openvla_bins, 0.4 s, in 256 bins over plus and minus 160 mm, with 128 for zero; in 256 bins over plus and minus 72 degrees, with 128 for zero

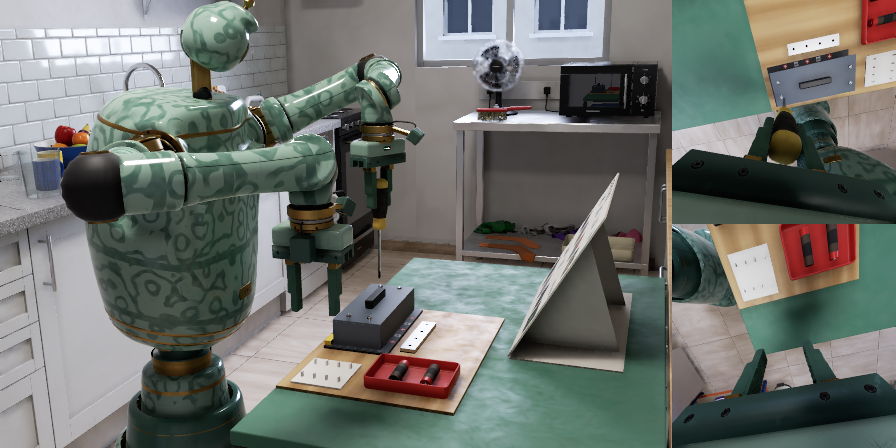R -31 119 1156, 4 97 24, 92 6 -38, 50. L 85 -46 1547, 2 98 21, -73 16 -66, 29. Base. Camera 568, -3 -97 -24

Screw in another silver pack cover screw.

128 128 128 128 128 128 116 106 138 74 127 45 109 0 128 128 128
